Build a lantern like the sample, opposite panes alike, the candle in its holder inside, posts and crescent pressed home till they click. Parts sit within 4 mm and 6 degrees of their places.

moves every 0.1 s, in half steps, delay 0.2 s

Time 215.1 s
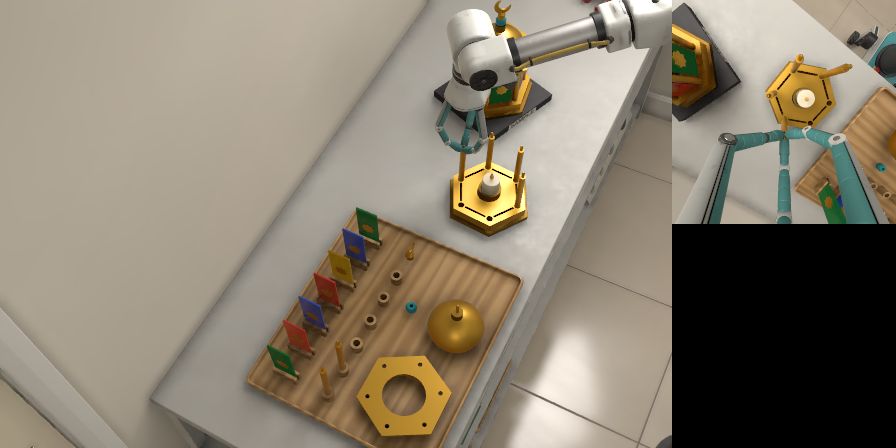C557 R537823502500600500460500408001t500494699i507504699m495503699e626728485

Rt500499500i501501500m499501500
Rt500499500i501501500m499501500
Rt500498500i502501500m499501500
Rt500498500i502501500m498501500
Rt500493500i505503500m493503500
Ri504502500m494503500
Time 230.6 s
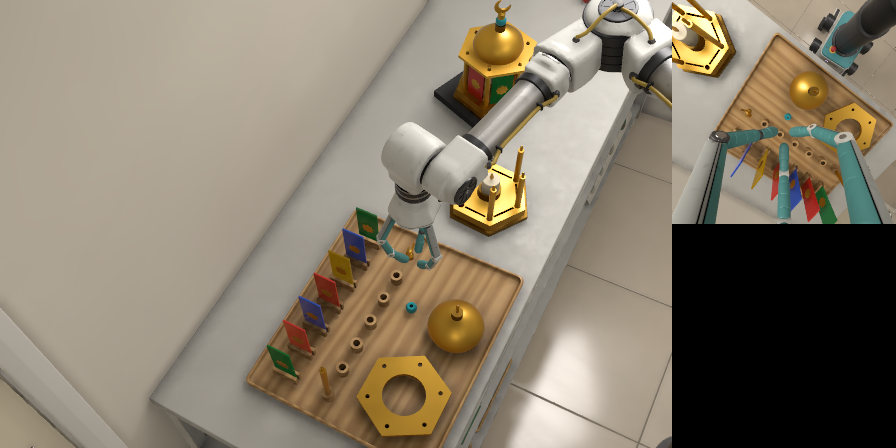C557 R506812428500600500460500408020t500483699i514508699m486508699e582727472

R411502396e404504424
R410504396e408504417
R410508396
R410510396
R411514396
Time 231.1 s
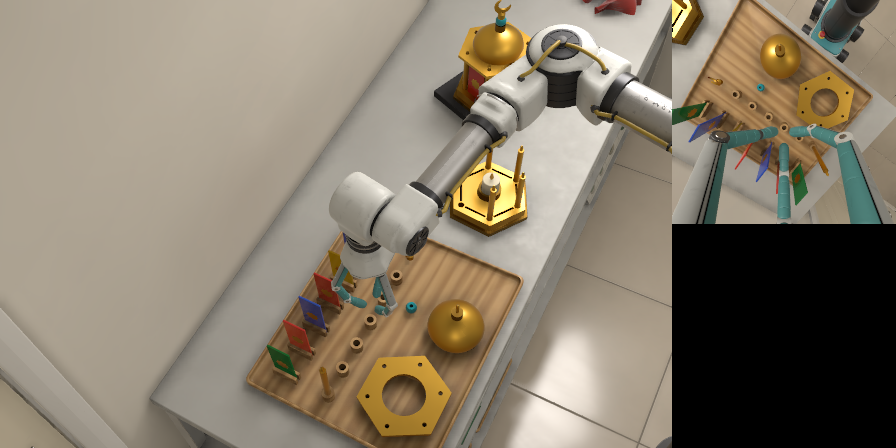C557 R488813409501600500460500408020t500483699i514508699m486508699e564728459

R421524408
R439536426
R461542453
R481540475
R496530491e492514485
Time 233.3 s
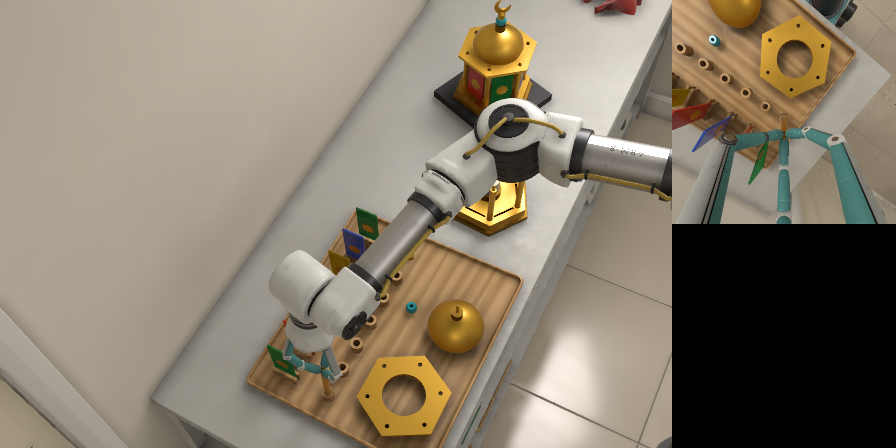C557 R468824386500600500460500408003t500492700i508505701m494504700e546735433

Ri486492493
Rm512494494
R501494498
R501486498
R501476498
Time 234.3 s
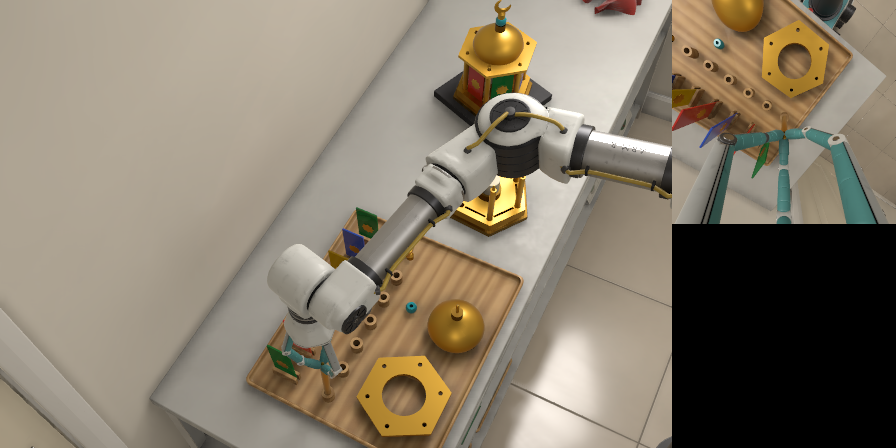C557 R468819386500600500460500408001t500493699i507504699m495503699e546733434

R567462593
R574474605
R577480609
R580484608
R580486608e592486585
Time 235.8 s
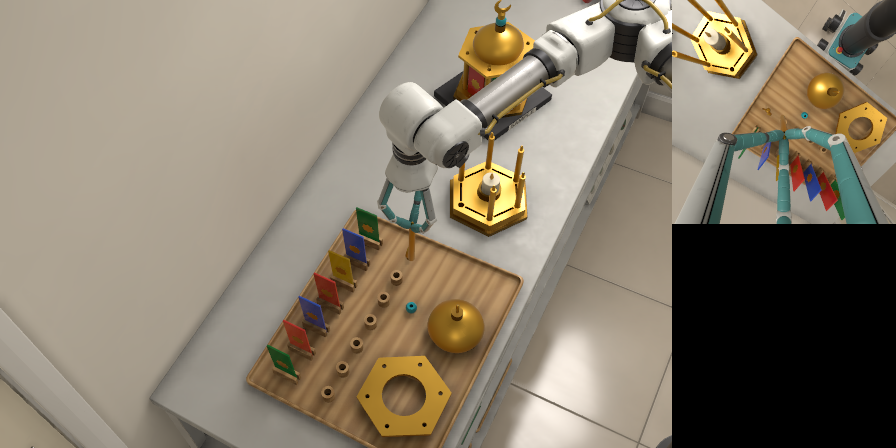C557 R512806451500600500460500408001t500493699i507504699m495503699e601724481

R579500610e596498519
R580504608e596494515
R574510601
R562516585
R545524561
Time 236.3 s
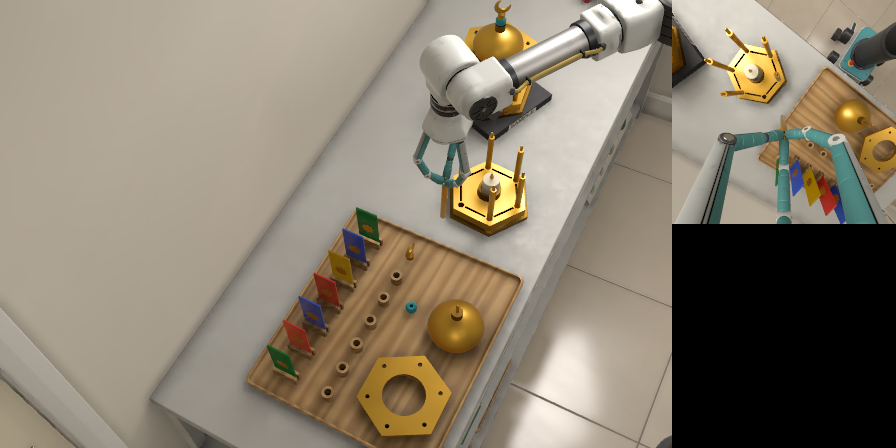C557 R529806475500600500460500408001t500493699i507504699m495503699e621723485

R527528534503500499500
R513524514
R504516502
R501508498m513495495
hold
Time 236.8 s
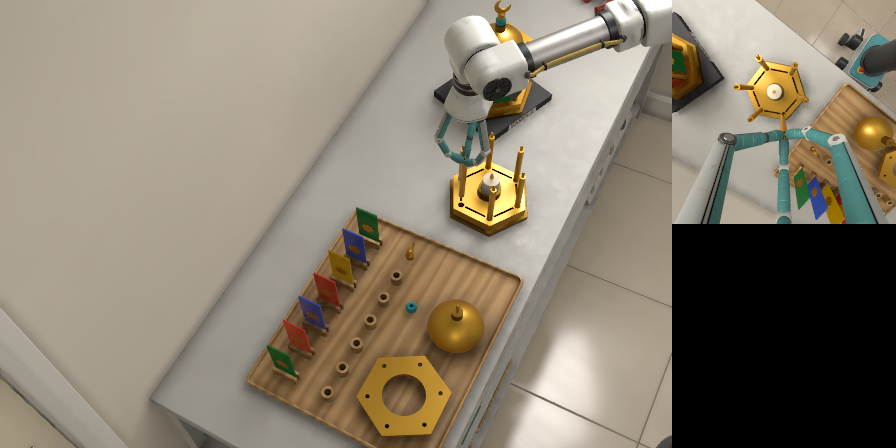C557 R536811486500600500460500408001t500493699i507504699m495503699e627725485

R502500496
hold
hold
hold
hold
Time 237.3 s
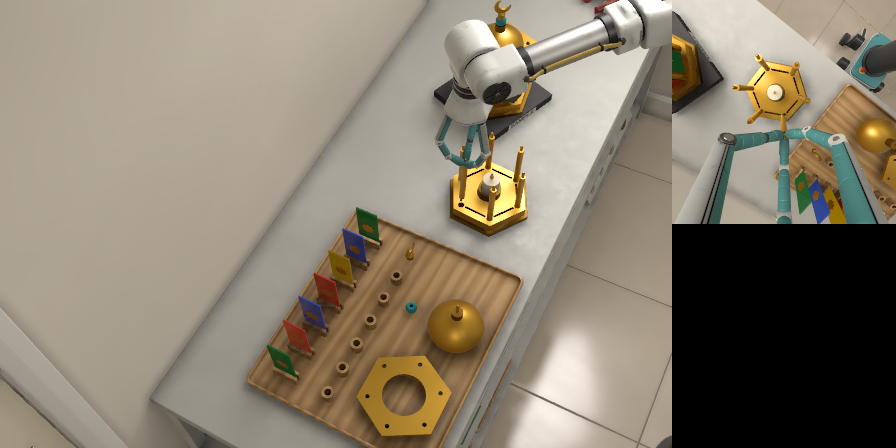C557 R536813486500600501460501408001t500493698i507504699m495503699e627725485

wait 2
R499504493
R500512491
R500518491
R501518494
R501514494
R502510496
R500508496499500502500
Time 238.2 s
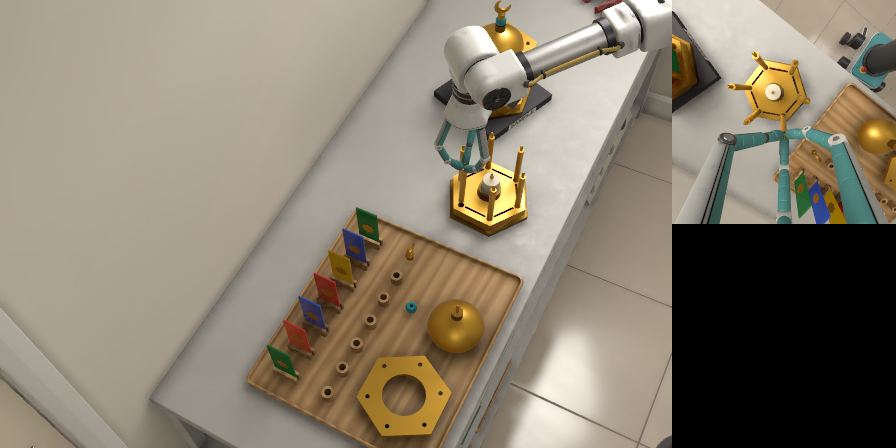C557 R536816485500600501460501408001t500493698i507504699m495503699e626726485

R502508496
R502508496
R502506496
R501504498
hold
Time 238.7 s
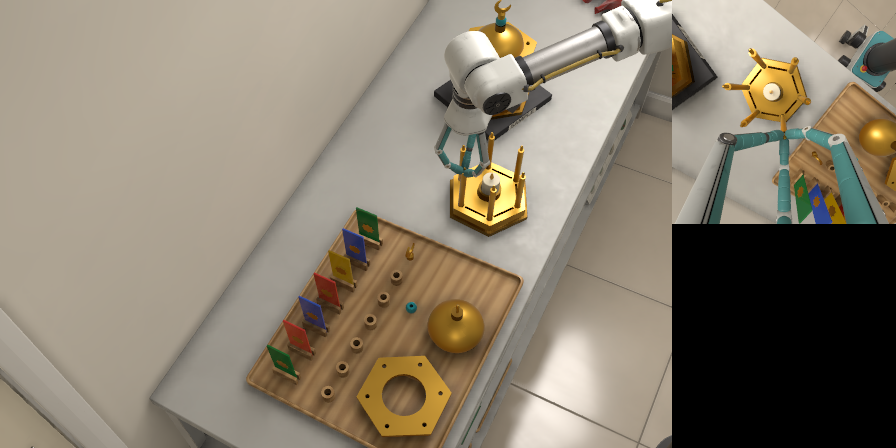C557 R536818485500600500460500408001t500493698i507504699m495503699e626727485

hold
hold
R501504498
R503510499
R502516501
R502518501
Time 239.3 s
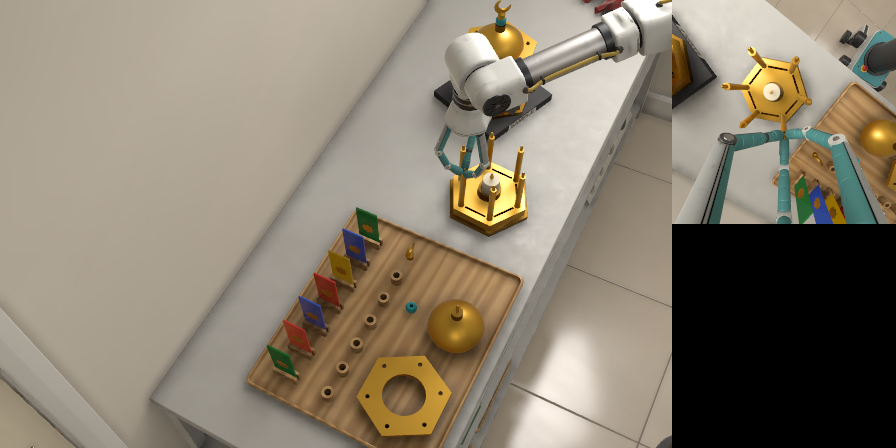C557 R536820485500600500460500408001t500493698i507504699m495503699e626728485

R500520500i486491494m512493495
R500522500
R503524499
R505528498498500499500
R505530498
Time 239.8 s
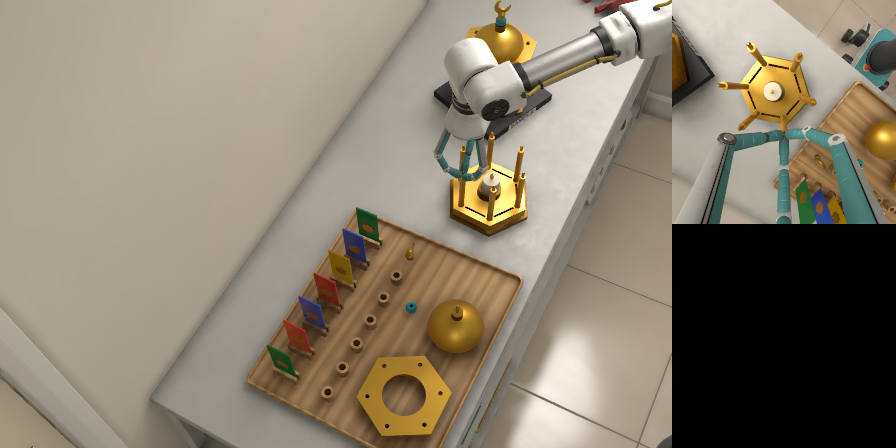C557 R535823486499600500460500408001t500493699i507504699m495503699e626729485

R505532498
hold
R505530498
R505520498
R505510498
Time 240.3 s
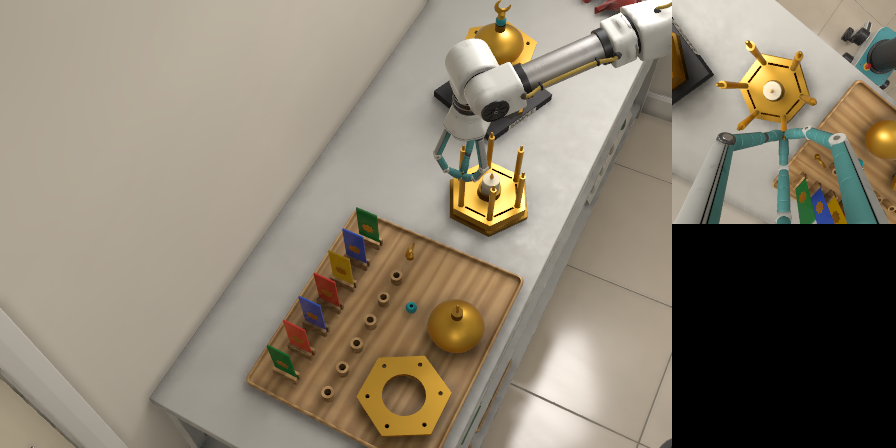C557 R535823486499600500460499408001t500493698i507503698m495502698e625729485

R505502498
R505496498
R504494497
R504492497
R503492495m513493495
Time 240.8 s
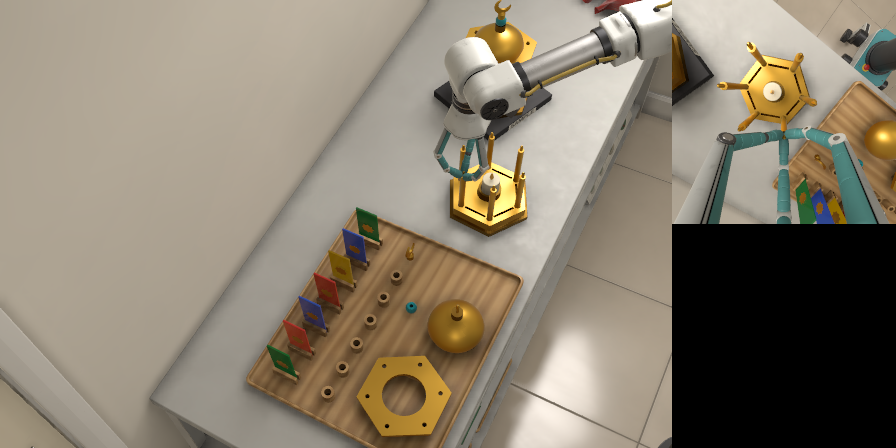C557 R536823486499600499460499408001t500493698i507504698m495502698e626729485

hold
hold
Rt500505498i493496497m507496497
R502494496t500501500i501500500m500501500
Rt500499500i501501500m499501500
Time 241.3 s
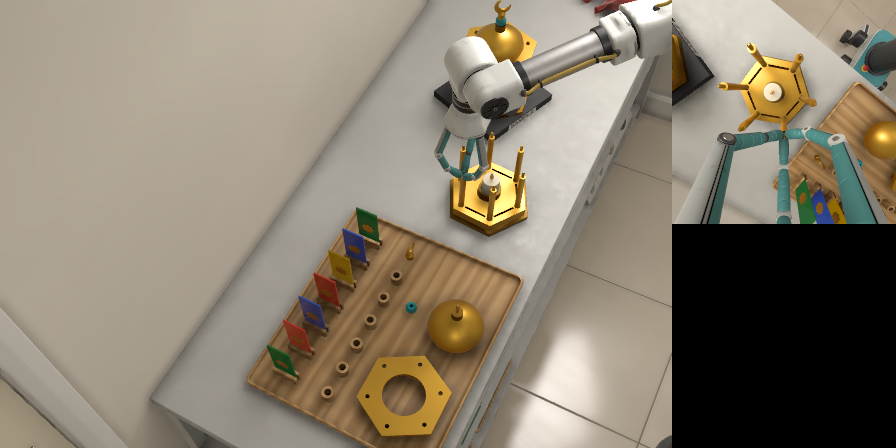C557 R536823486500600499460499408001t500493698i507504699m495502699e626729485

Rt500499500i501501500m499501500
Rt500498500i501501500m499501500
Rt500498500i502501500m498501500
Rt500491500i507504500m491505500
Rt500491500i508504500m490506500
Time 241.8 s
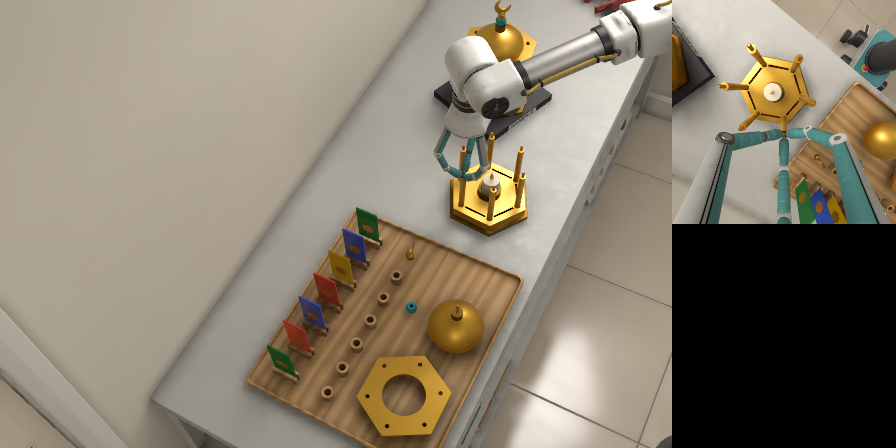C557 R536822486500600499460499408007t500490699i509505699m493504700e626729485

hold
Rt500497500i503502500
Ri501501500
hold
R502492496
R502480496e502488501
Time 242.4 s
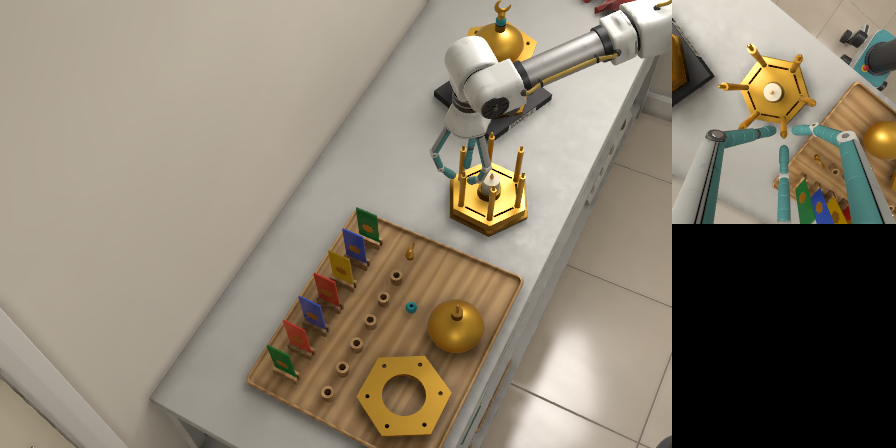C557 R536822486500600499460499408028t500480699i518510699m483510700e626729485

R496464495
R488450492
R470450485500502500500
R446460475500504500500
R419474465
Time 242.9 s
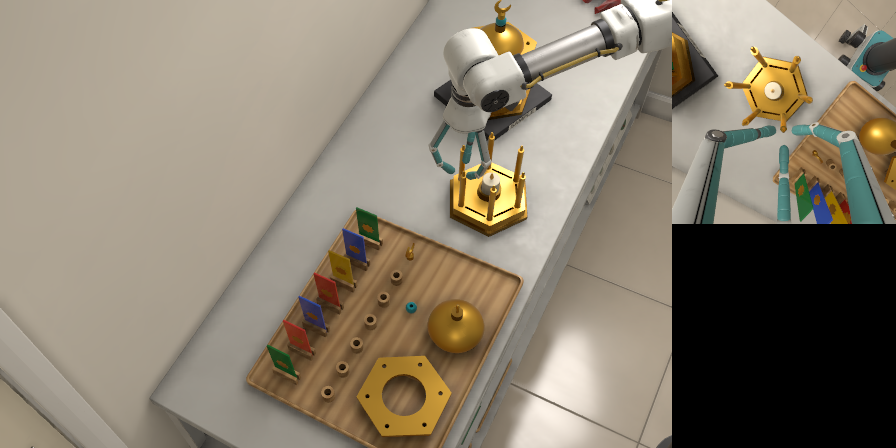C557 R535817485499600499460499408028t500480699i518510699m483510700e626726485

R400488458501506498500
R391496454500506500500
R389504453500508500500
R389508453e391508467
R389514453502506501500e392508461
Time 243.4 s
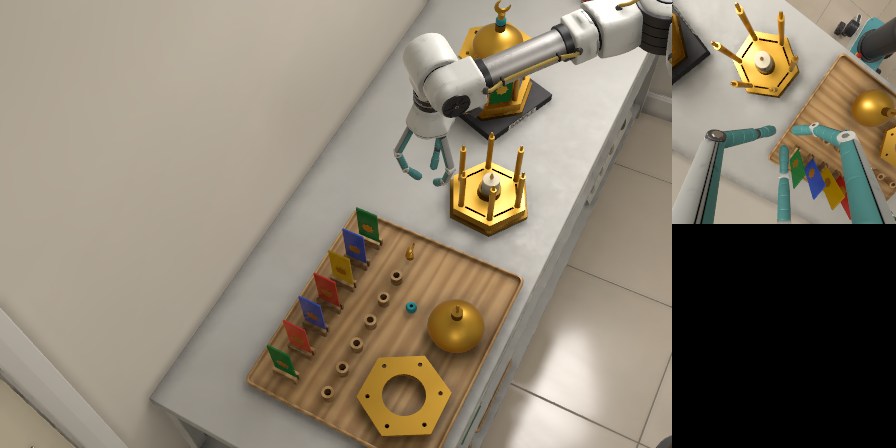C557 R514813477500600499456499410028t500480699i518510699m483510700e605727482

R391520454502506501500e393512454
R393530454502506501500e397520447
R412542462502506501500
R442554473
R470556485
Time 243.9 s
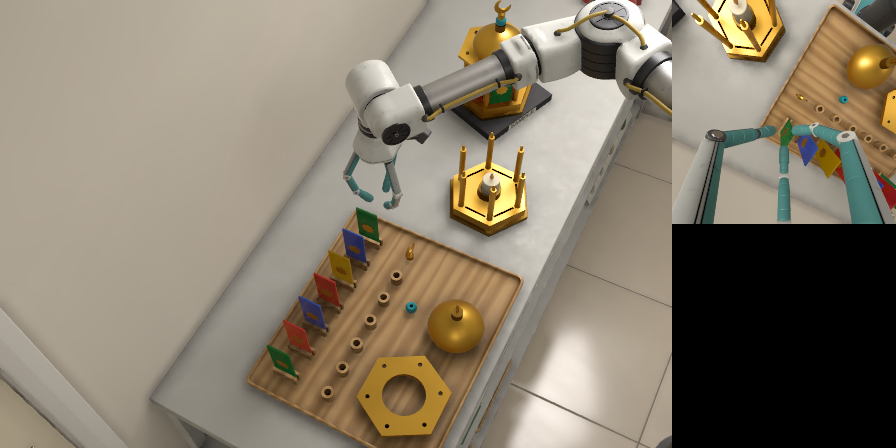C557 R493818469500600499452500412028t500480699i518510699m483510700e586728474

R490546493
R499530497
R501518498
R502508496
R502502496
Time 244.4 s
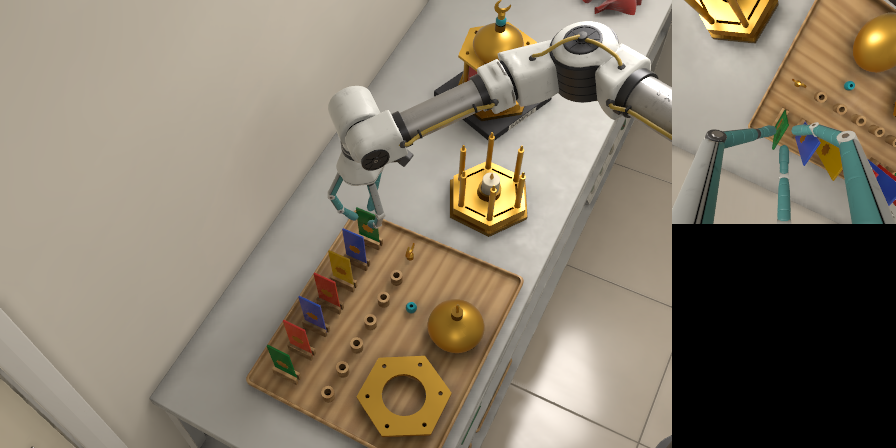C557 R487828467500600500451500413028t500480699i518510699m483510700e578734469

hold
hold
R504498500
R504498502
R504498502
hold
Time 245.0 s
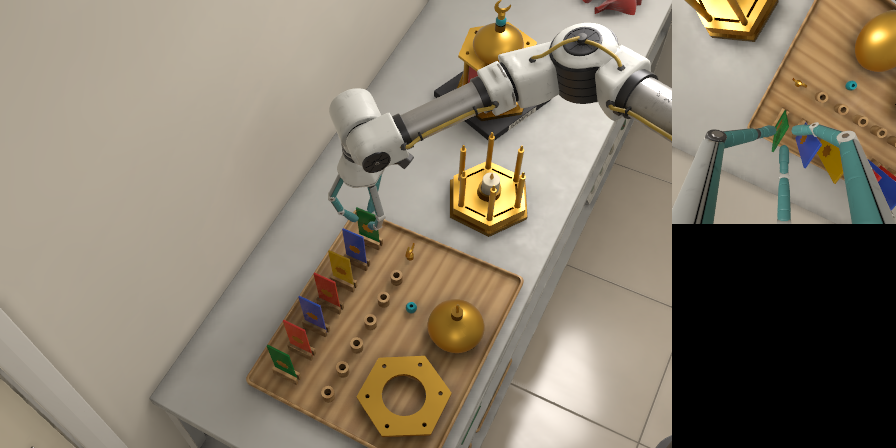C557 R487829467500600500451500413028t500480699i518510699m483510700e578735469

hold
hold
Rt500504501i496498500m505497500
hold
R502496496t500504500i496498500m505497500
Rt500506500i496497500m505497500
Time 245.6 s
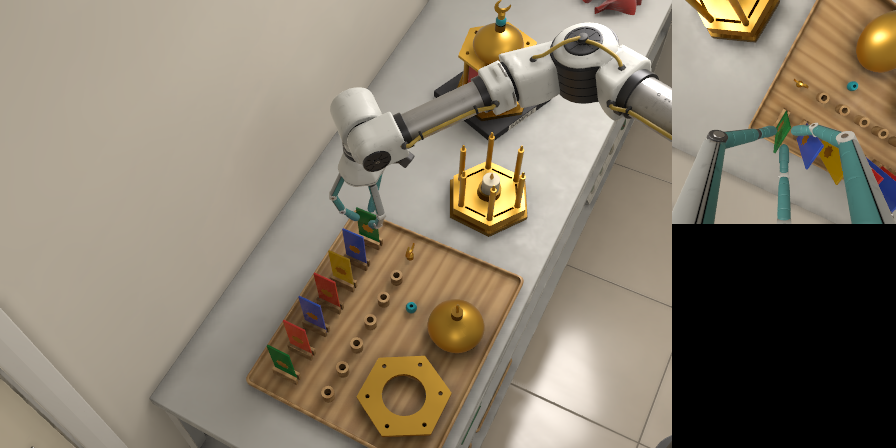C557 R488829467500600500451500413021t500483700i515509699m486508700e578735469

Rt500506500i496497500m505497500
Rt500505500i496497500m505497500
R501496498t500506500i496498500m505497500
Rt500502500i496498500m505497500
Rt500500499i495497500m500499500
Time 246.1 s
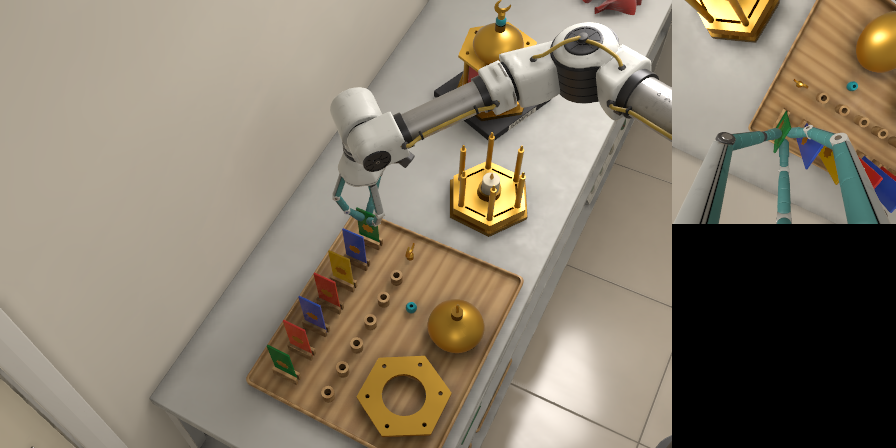C557 R488829467500600500451500413007t500490700i509505700m493505700e578735469

Rt500500499i495497500
Rt500502499i499499499m502498498
Rt500507498i496497497m509495496
Rt500511497i490494495m513492495
Rt500513496i486491494m515491494
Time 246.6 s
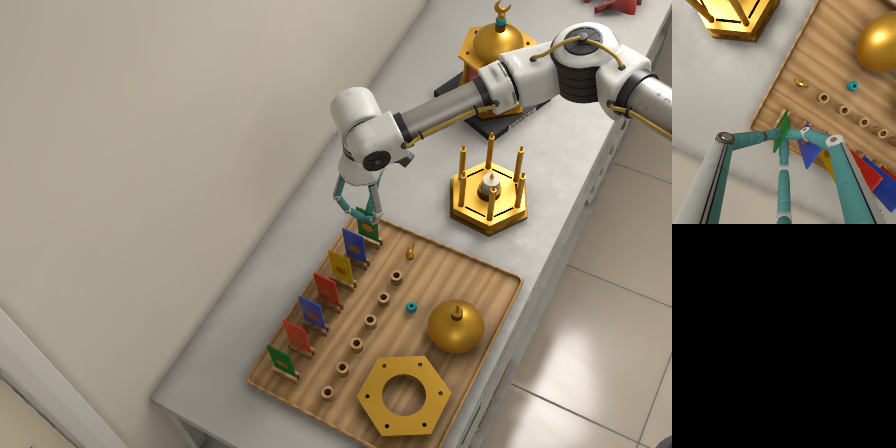C557 R488829467500600500451500413004t500489700i506504700m494504700e578735469

R502496496i486491494m513491494
R502494496
R502486496i487492494
R502476496
R502460496
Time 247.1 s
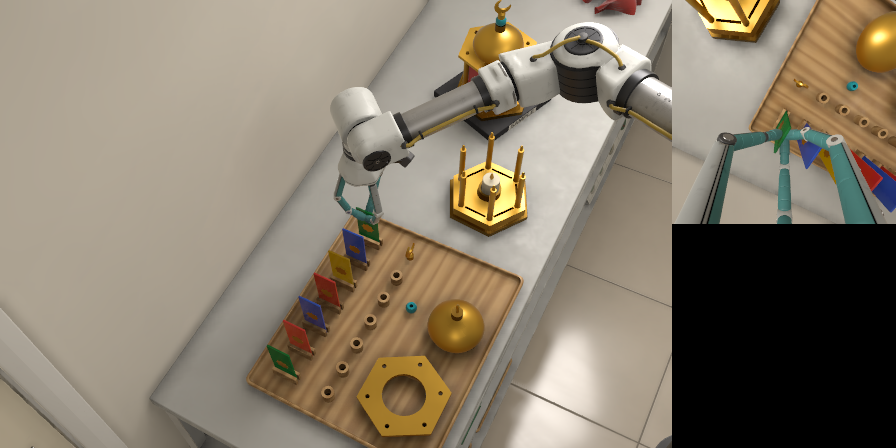C557 R488829467500600500451500413000t500491699i505503699m496503699e578735469

R502444496
R507424499500506500500e506464510
R517408502500512500500e519454516
R538396508500520500500
R566396516499524497500
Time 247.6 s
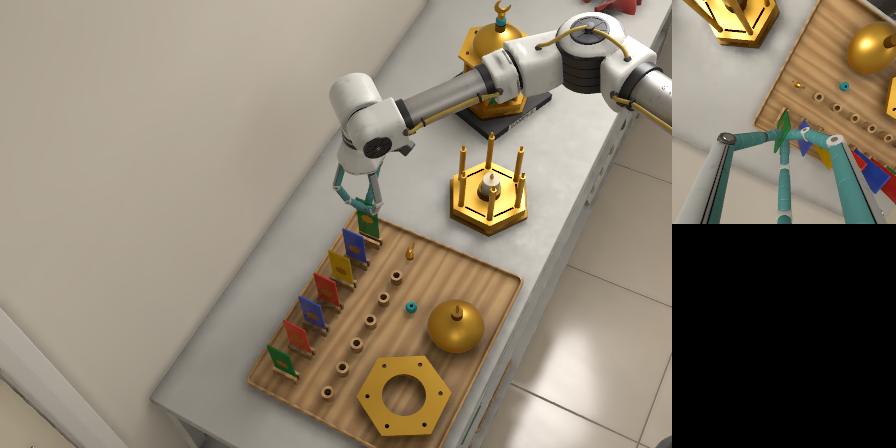C557 R488819467500600500450500413001t500491699i505504699m496503699e579731470

R592406522499530497500
R610422527499532497500
R620436529501536498500t500512495m513490494
R627446533501538498500e622478538
R629454532501540498500
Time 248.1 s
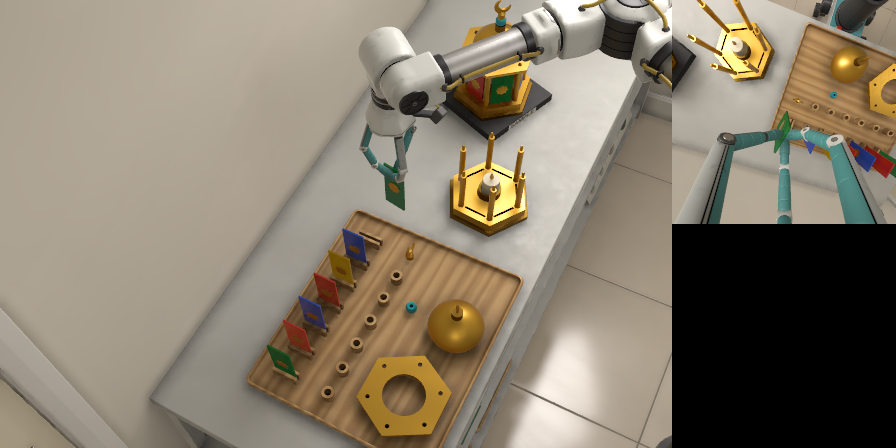C557 R507798473500600500432500427000t500491699i505504699m496503699e599721480

R631462533499540497500
R632466531499540497500
R633470534499542497500
R633474534499542497500
R633478534501542498500
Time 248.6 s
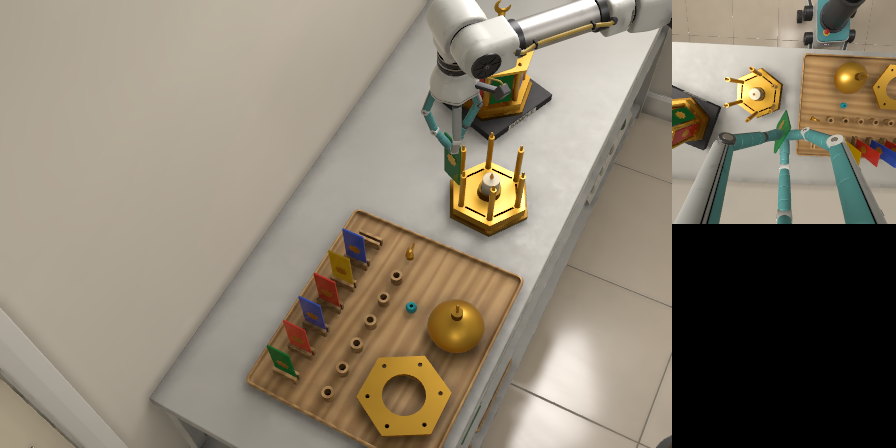C557 R534791481501600500414500450000t500491699i505504699m496503699e626719485

R634484532501540498500t500511496m512489494
R634494532502540496500
R624516530499540497500m514491493
R604550526499538497500
R572584517499536497500
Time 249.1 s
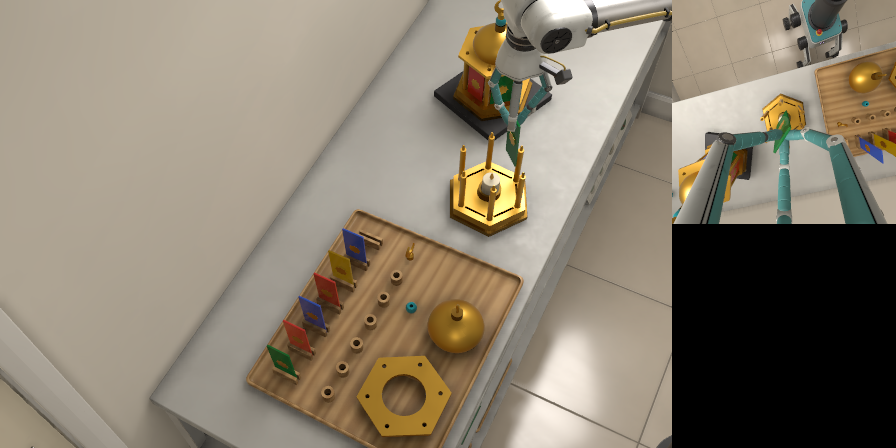C557 R560788488501600500403501475000t500491699i505503699m496503699e648721484

R538614508502534496500
R515620501501528498500
R504610497501524498500
R502586496502518501500
R502560496502512501500
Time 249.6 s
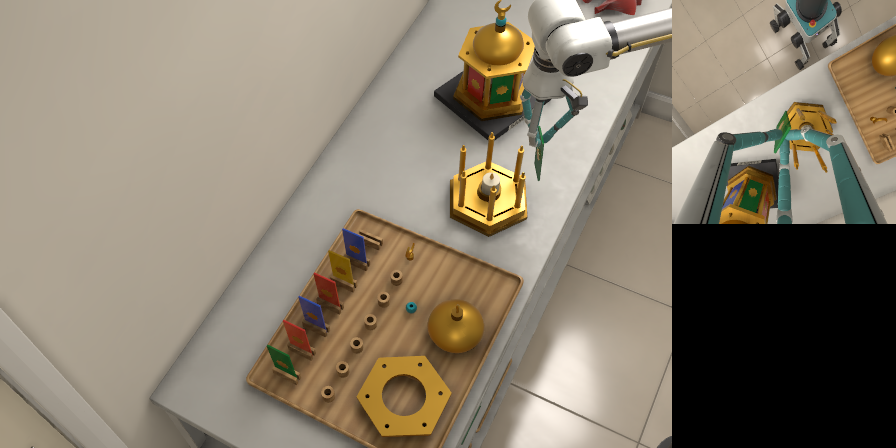C557 R571808491503600499400503500000t500491699i505503699m496503699e660724481

R502538496
R502522496500504500500
hold
hold
hold
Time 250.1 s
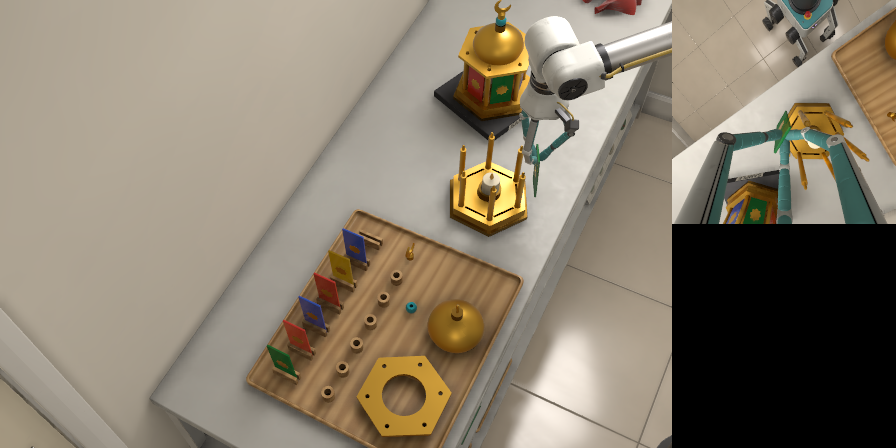C557 R572820491503600499400503507000t500491699i505503699m496503699e658725481

hold
R501498498
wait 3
R493498496501500503500
R483500498502500505500
R474502498501500507500
R471504499500502509500
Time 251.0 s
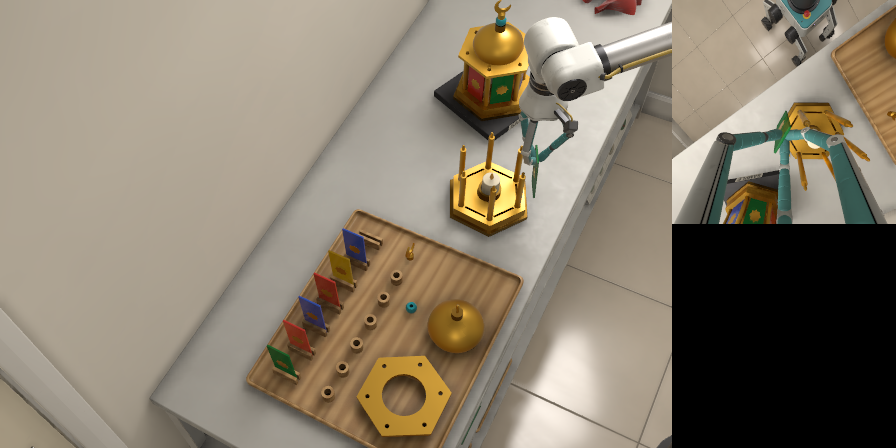C557 R570820491502600499400502507000t500491699i505503699m496503699e658726482

R474504498501502507500
R480504499e488496505
R486504497
R492504498
R497504496
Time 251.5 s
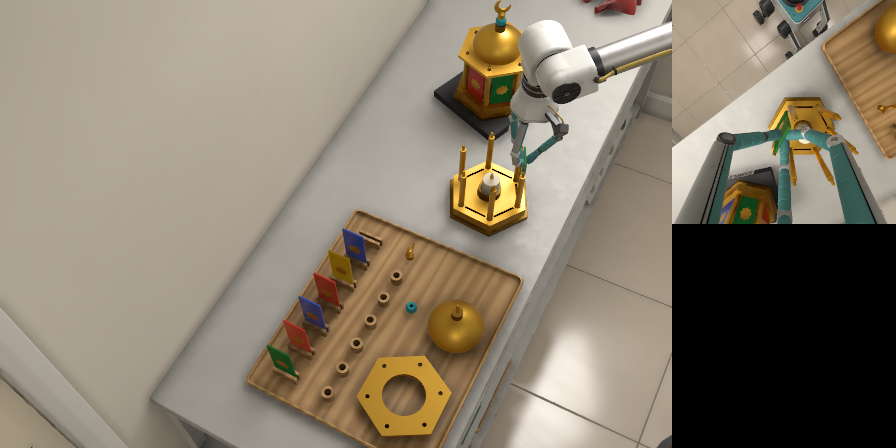C557 R565821492498600500400498508000t500491699i505503699m496503699e656726482

R499504497
R502504496
R502504496m513490494
R502504496
R501504498
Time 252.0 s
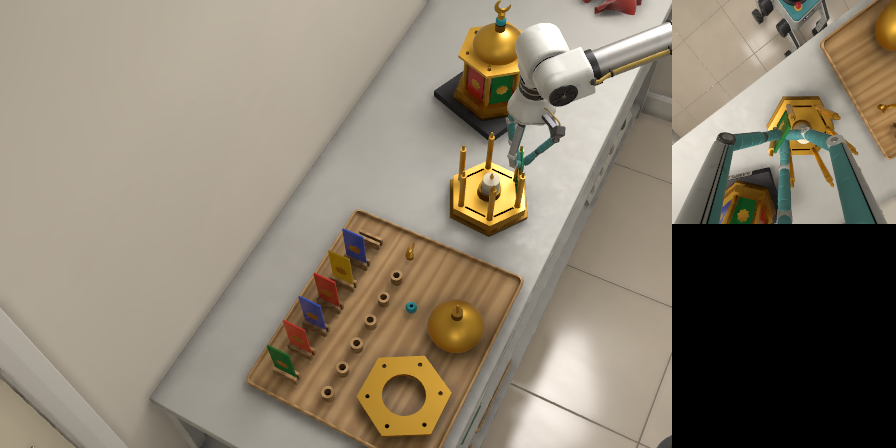C557 R564823492498600500400498508000t500491699i505503699m496503699e654725482

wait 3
R502498496
hold
hold
R502504496
R502510496
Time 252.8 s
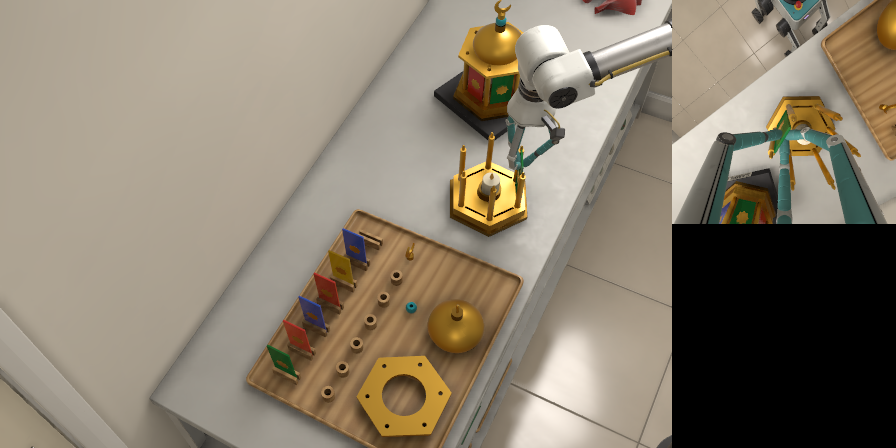C557 R564824492498600500400498508000t500491699i505503699m496503699e654726483

R502516496
R500516496
R500512496
R499508497
hold
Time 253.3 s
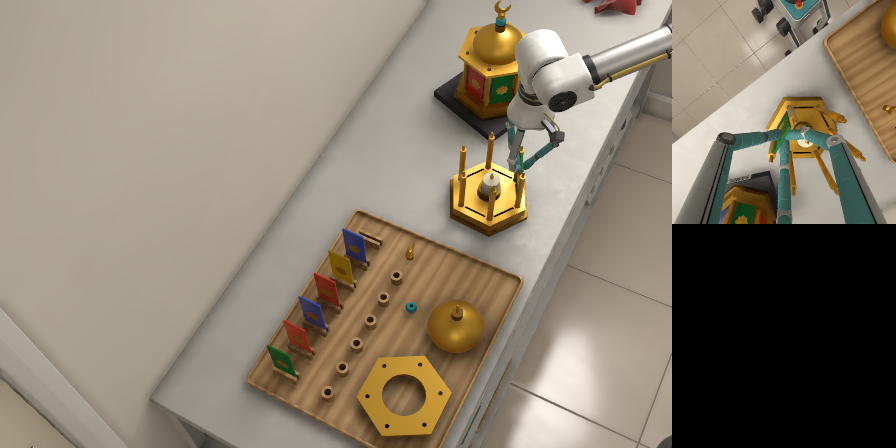C557 R565827492498600500400498508000t500491699i505503699m496503699e654726483

hold
R502498496
hold
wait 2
Rt500509497i490494496m510492496
Rt500503499i497498499m503497499
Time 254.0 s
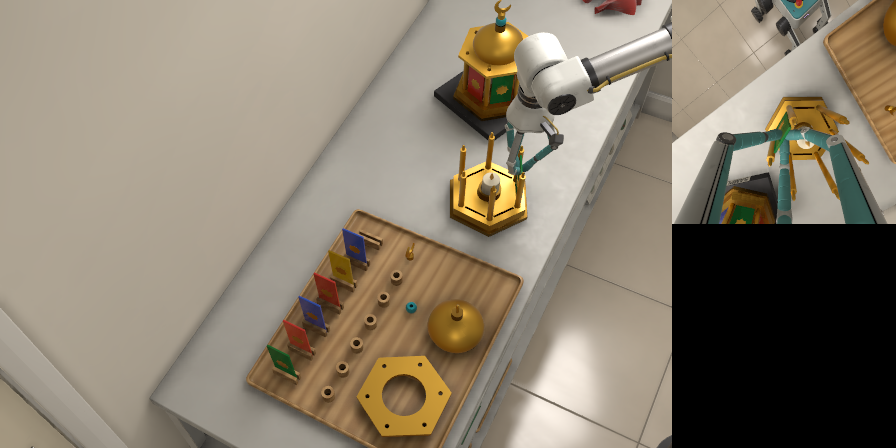C557 R564828492498600500400498508002t500490699i505504699m495504700e653726483

Rt500499500i501500500m499500500
Rt500499500i501500500m499500500
Rt500499500i502501500m499501500
Rt500498500i502501500m498501500
Rt500494500i506503500m493503500
Rt500489500i510505500m488506500
Rt500493500
Rm495503500
R502494496
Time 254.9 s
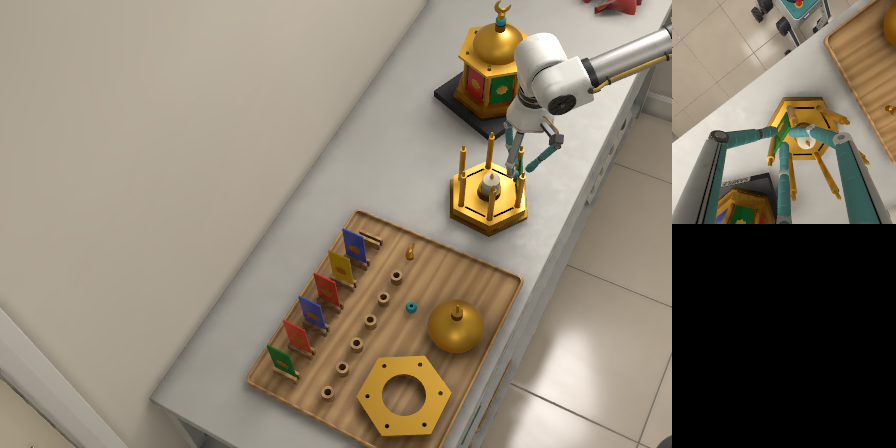C557 R564828492498600500400498508026t500479699i516509699m484510700e653726483

R502484496
R499468497
R490452493500496500500
R475440487500490500500
R450444475500482500500
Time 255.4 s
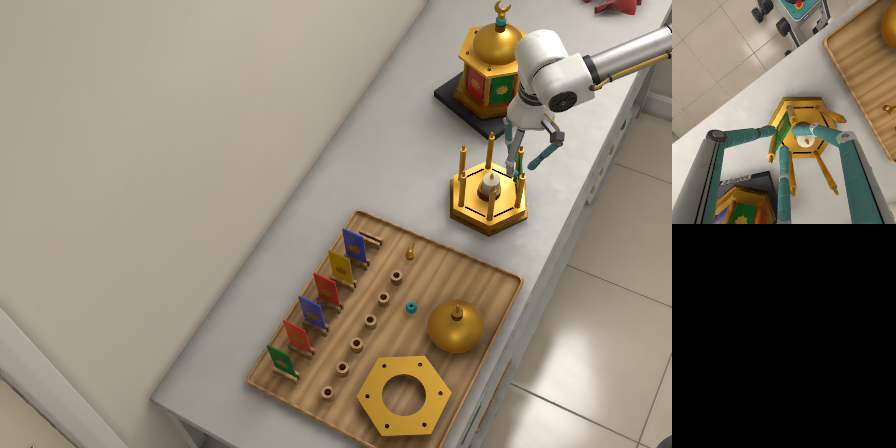C557 R564824492498600500400498508028t500479699i517510700m483511700e654726483

R422452463500474500500e434492516
R397464452501466498500
R383472447501458498500
R378478445501454498500
R381482444502452501500
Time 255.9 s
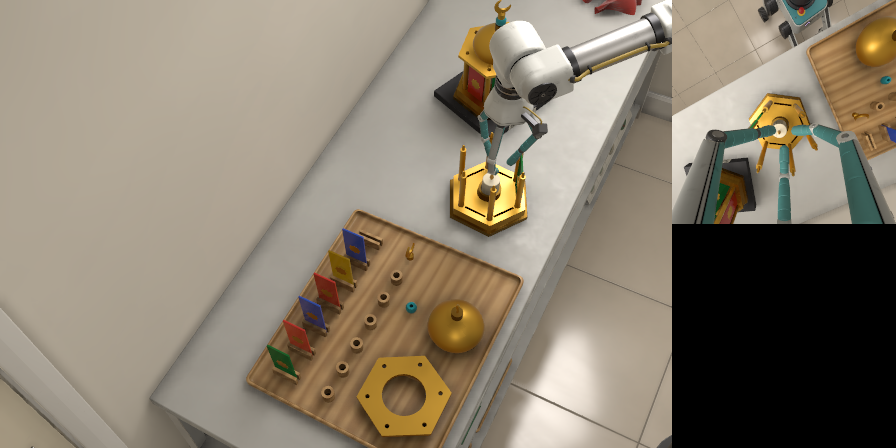C557 R550816486498600499400498491028t500479699i517510699m483511700e644725485

R384486445502452501500
R386488446502450501500e388494490
R388490447500450500500
R388492447500450500500
R388494447500452500500
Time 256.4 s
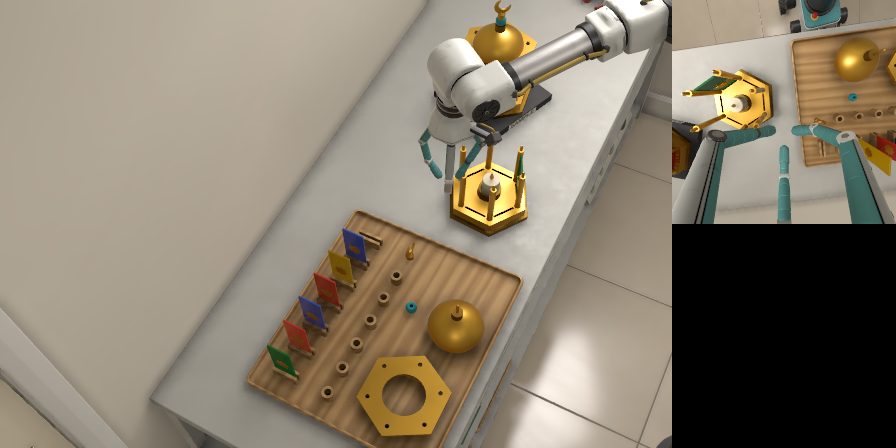C557 R523813474499600500411499454028t500479699i517510699m483511700e614724484

R386496446502452501500
R382500445502452501500
R381508444502452501500
R379522443502454501500e380514437
R386538446502458501500
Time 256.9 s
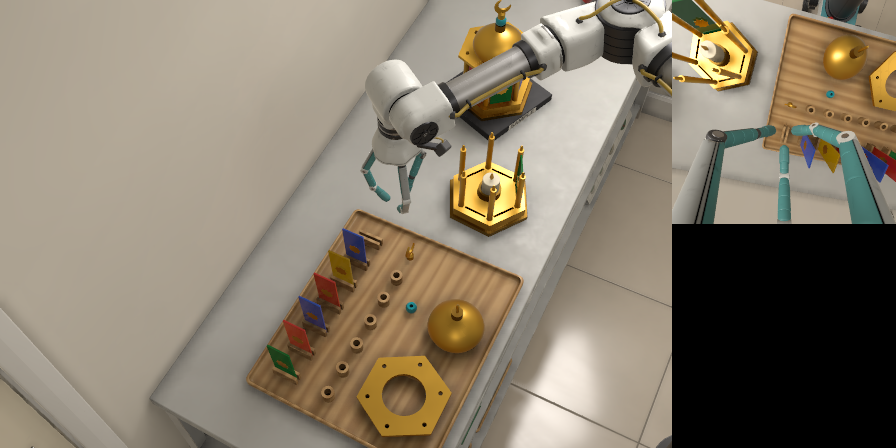C557 R501813464500600499431499428028t500479699i517510700m483511700e593724478

R415554459502468501500
R448568474502478501500
R480560487501488503500
R494548495
R501528498
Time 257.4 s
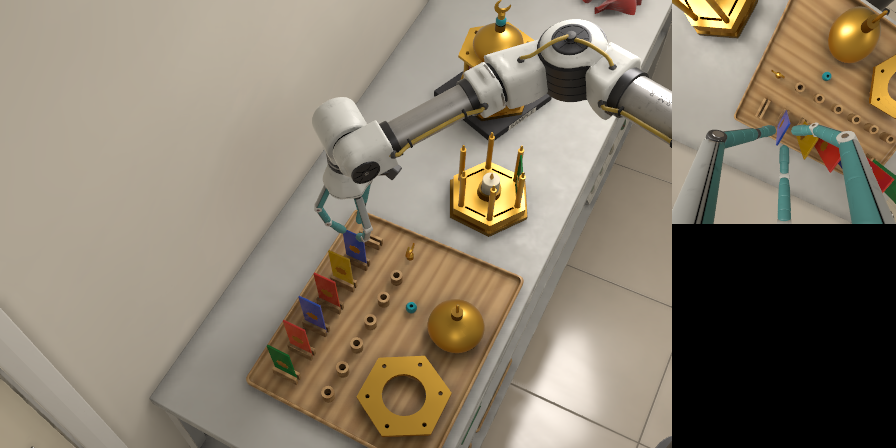C557 R481823455501600500451500413028t500479699i517510699m483511700e572729465

R502516496
hold
R502500496500500500500
hold
hold
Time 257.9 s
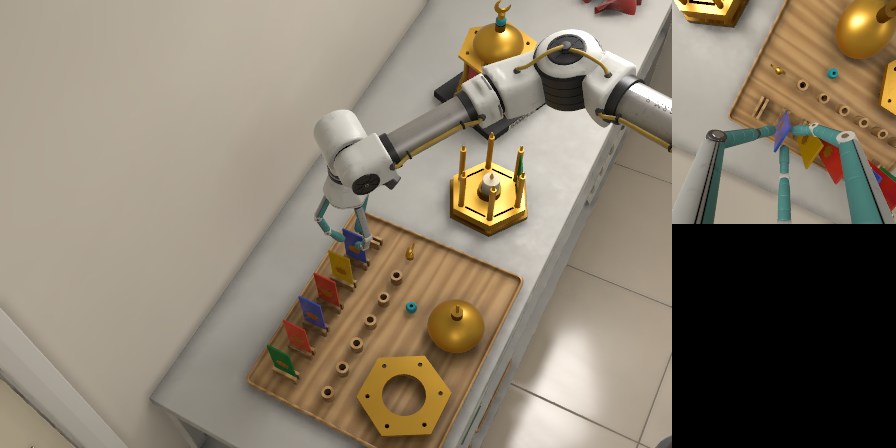C557 R481829455500600500452500412028t500479699i517510699m483511700e571733464

hold
Rt500505500i496497500m505497500
hold
R501498498t500505500i496498500m505497500
Rt500505500i495498500m505497500
Rt500505500i496498500m505497500
Rt500505500i496497500m505497500
Rt500505500i496497500m505497500
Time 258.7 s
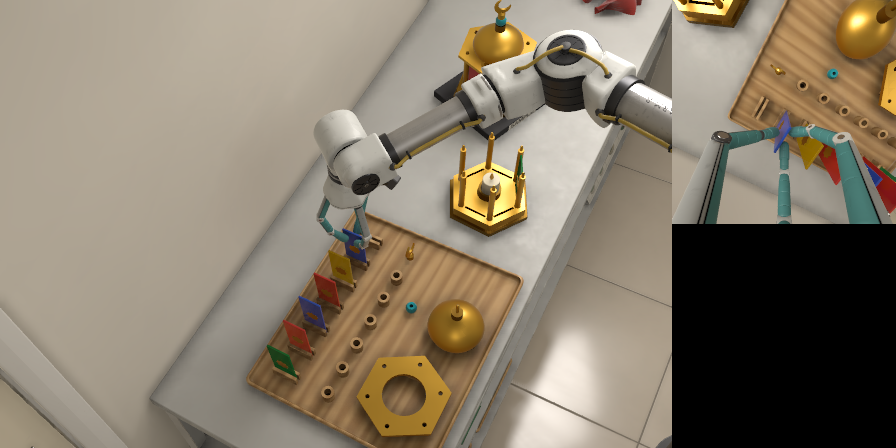C557 R481829455500600500452500412015t500486699i512507700m489507700e571733464

Rt500501500i496497500m505496500
Ri495497500m501499500
Ri495497500m500499499
Rt500506498i496498498m506496497
Rt500510497i493495496m512492495
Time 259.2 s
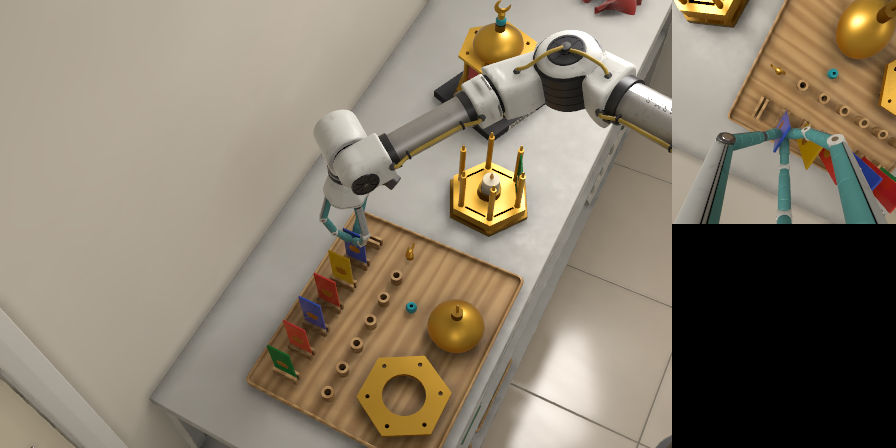C557 R481829455500600500452500412004t500489700i507504700m495504701e571733464

Rt500514495i488492493m516490493
Ri487491493
R502494496t500512496m513490494
Rt500511496
R502486496
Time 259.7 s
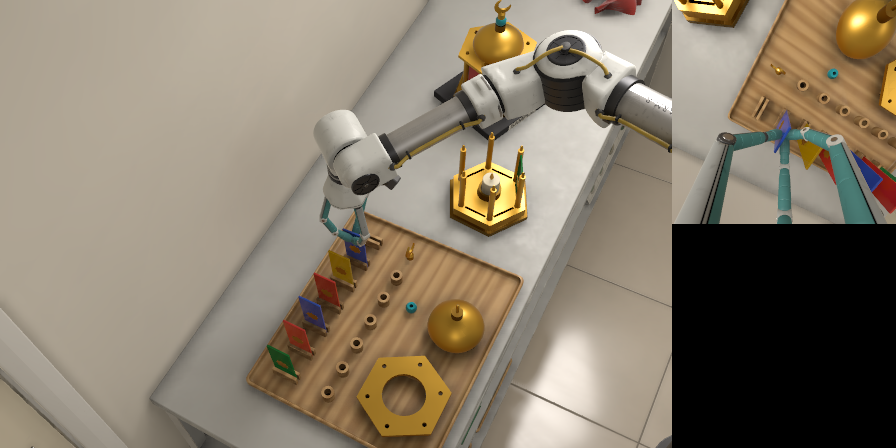C557 R481829455500600500452500412000t500491699i505503699m496503700e571733464

R502478496
R501462498
R502446496e500472504
R517438502
R544438511501502498500
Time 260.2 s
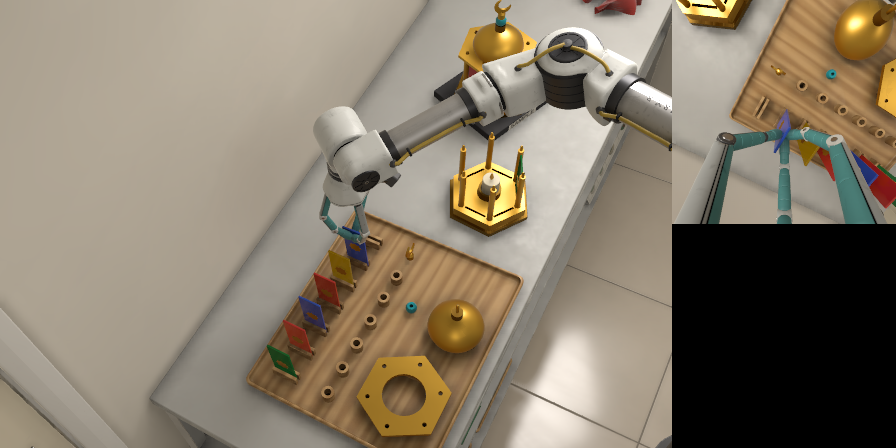C557 R481825455499600500452500412000t500491699i505503699m496503700e571731465

R576448523i489491494m513489493
R603462532501504498500
R619478536501506498500
R625488537501506498500
R625494537501506498500
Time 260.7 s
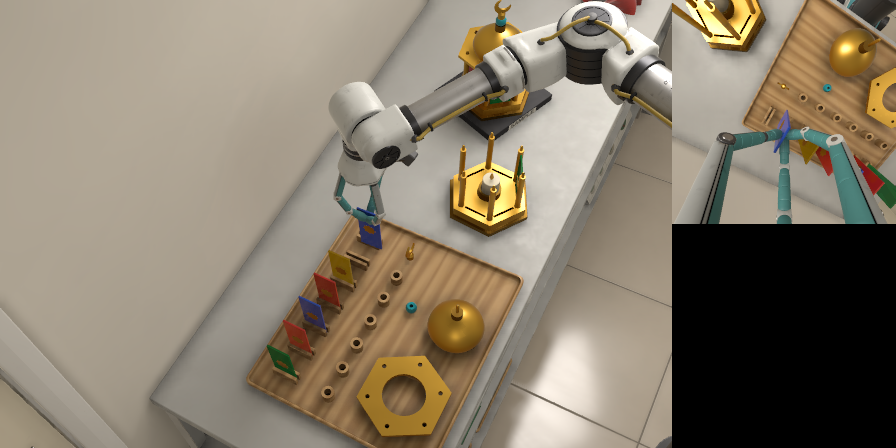C557 R491815459500600500451500413000t500491699i505503699m496503699e581726472

R625498537501506498500e616490541
R625502537502506496500
R625504537502506496500
R617510535502506496500
R600516528i489491495m512489494
